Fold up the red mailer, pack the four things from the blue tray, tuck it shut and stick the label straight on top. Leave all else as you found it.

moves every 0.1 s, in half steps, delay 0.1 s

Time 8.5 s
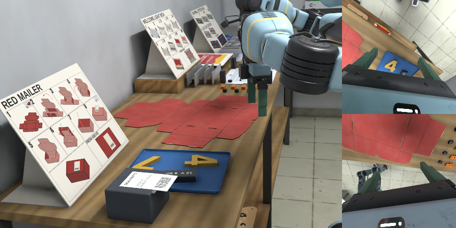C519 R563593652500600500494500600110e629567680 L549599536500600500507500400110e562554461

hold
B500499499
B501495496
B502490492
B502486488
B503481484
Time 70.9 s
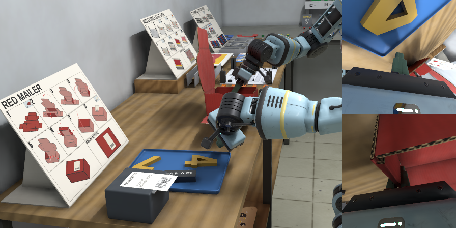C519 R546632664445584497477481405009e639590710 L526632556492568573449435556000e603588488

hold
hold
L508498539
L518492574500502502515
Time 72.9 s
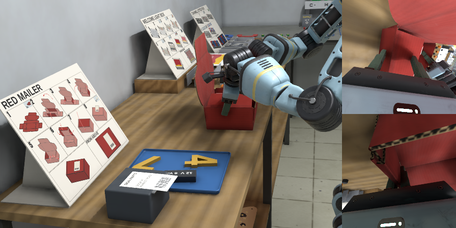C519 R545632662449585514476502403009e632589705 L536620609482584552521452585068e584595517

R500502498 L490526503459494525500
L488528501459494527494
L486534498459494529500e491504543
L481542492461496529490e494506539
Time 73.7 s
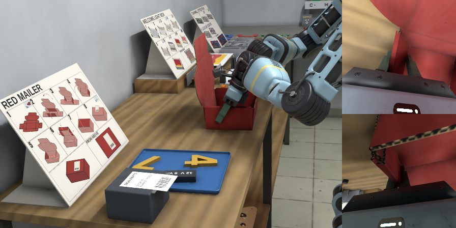C519 R545632662449585514475502403009e631589704 L529631606450586512524500597019e581595527

L494504487
hold
L498504500498500500500
hold
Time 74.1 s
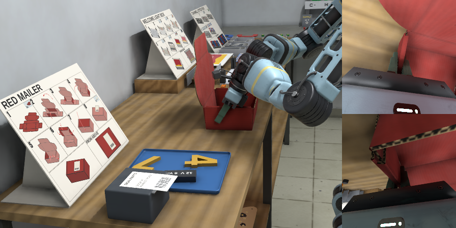C519 R545632662449585515475502403009e631589704 L528631604450585512524500597009e581594525

hold
R498506500502498500509 L500508500498500500509
R498512500504498500500 L500510500494500501500
R498516500506500499500 L500514500492500501500
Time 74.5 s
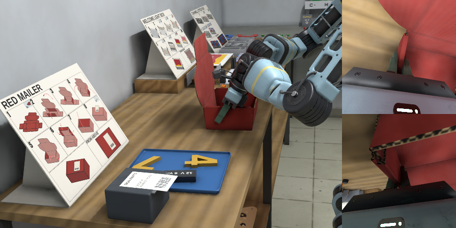C519 R545632662450585515476503403010e631589704 L528631604449585511524502597010e580594526

R498520500508500499500 L500516500492500501500
R498524500510500497500 L500518500492500503509
R498526500510502499509 L500520502490500503500
hold
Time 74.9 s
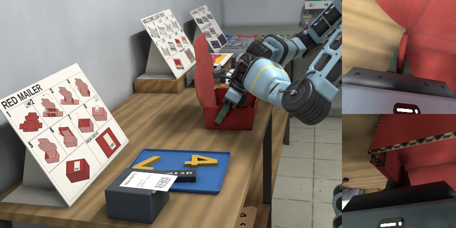C519 R546633662452586518477507403012e630589703 L528631604449586507525507597012e580594527

R498522498506504503509 L498518502496500502509
hold
R496520498
hold
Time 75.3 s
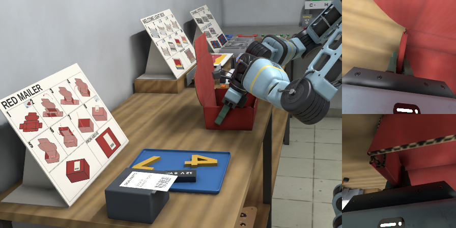C519 R546633662453586518477508403012e629589703 L529632604450586506525508596012e579594528

R496524498501504506500 L498520504502498504500
R496532498497504506500 L498528504508498503500
R496538500495504509500 L498534502510498503500
R494542501493502511500 L498540500510500503500
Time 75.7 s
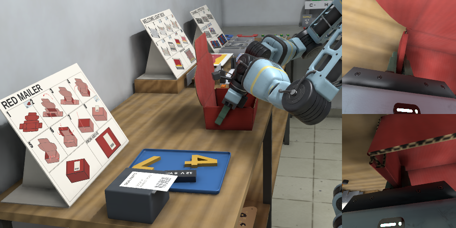C519 R546634662453587514476503403012e630589703 L529632605452587510525502597012e580594527

R494542503 L496540498507500505500
hold
hold
hold
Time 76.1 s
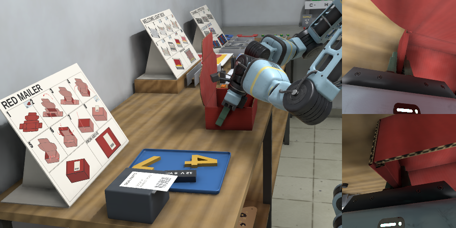C519 R546634662455588513475501403012e630589703 L529633604455588511524500597012e580594527

R492534505 L492532499
R492520505 L492514499
R488504503 L488498499
R464500498504502516500 L459494495504502514500
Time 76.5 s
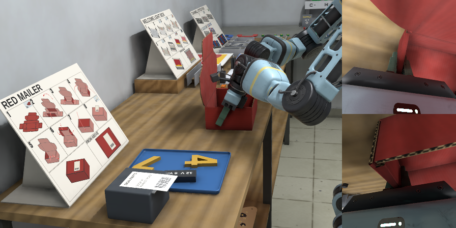C519 R546634662454588513475501403012e630590704 L529633605453588511524500597012e580594526

R435502491501504512500e474502465 L430498490503504510500
R422508487501504506509 L416504487502504504509
R422510487 L418508487502504500500
R426510486500504504509 L420508489502504500509
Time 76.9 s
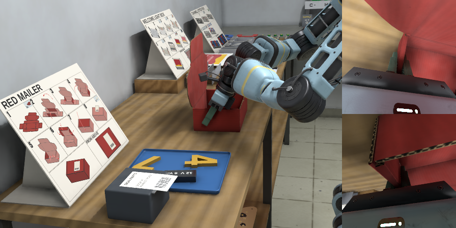C519 R532633660451586515473501404010e621588696 L513631602450586513526500596011e575590526

R428510486500504504500 L422508489500504502500
R426510484500504504500 L422508489500504502509
R432510486 L426508490500504502500
R457510491500502504500 L453508493
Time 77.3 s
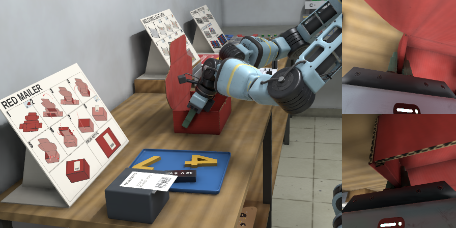C519 R517633657451586516470501405010e611583686 L497631600451586515529500596010e569585529

R483510496
L498508500
hold
R498510498500500504524 L500508502502500502524
hold
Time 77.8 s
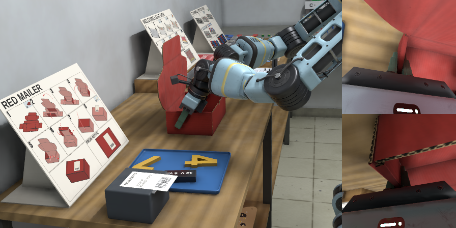C519 R515633656451586516470501405010e609583684 L495631599451586515530500596010e569584530

hold
R498512500 L500510500500500500500
R502506500 L502502500
R520474496 L519470494e508504483
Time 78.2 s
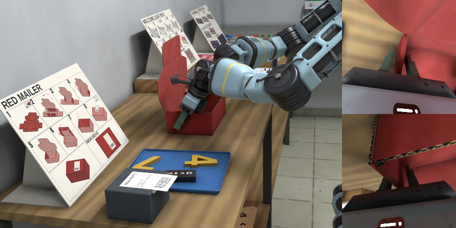C519 R515633656451586516470500405034e610583684 L495631599451586515530500595034e569584530

R539434490 L537430488
R543404489 L543404487
R539400490 L539400490
R531400492502500500500 L531400492
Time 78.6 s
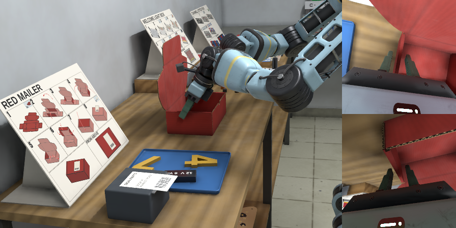C519 R523618654450585516470500405034e611581691 L502616597450585516530500596034e568582523

R527400493 L525400493
R527400493e483474506 L525400493
R526406495e480476502 L525406493
R518440496500498498500 L518440496
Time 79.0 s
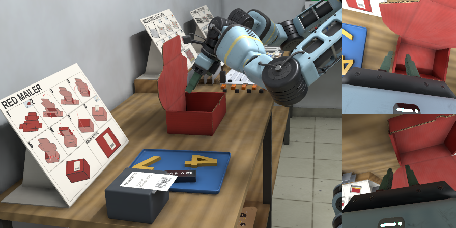C519 R528596652449585517469501405034e608576693 L508594596450585516530500596034e563575521

R506480497
hold
L498502500
hold
